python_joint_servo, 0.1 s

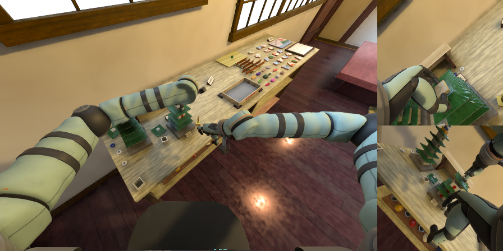R joints 71 60 -77 126 63 -61 65, 421 -81 123, 0 0 -100, 70 71 0, 32, tips 13 9 91, 13 70 91, 5 36 62. L joints 77 26 -62 87 82 -131 157, 570 47 165, 8 -8 -99, -75 -67 -1, 14, tips 14 -21 91, 14 -57 92, 5 -37 53. Torso joints 239. Base. Head 0 46. Camera 141 -1 596, 60 0 -80, 0 -100 0
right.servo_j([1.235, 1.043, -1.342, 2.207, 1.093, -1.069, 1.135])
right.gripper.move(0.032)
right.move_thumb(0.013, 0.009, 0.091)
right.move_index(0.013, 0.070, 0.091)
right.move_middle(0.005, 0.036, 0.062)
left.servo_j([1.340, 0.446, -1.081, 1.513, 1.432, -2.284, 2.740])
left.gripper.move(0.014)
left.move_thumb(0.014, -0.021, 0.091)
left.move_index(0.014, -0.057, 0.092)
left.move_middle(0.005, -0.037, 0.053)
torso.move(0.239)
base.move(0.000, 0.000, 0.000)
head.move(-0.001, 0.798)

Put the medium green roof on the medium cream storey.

right.gripper.move(0.031)
right.move_index(0.013, 0.069, 0.091)
left.servo_j([1.333, 0.448, -1.082, 1.519, 1.417, -2.272, 2.735])
left.gripper.move(0.000)
left.move_thumb(0.014, -0.026, 0.088)
left.move_index(0.015, -0.050, 0.089)
left.move_middle(0.005, -0.037, 0.054)
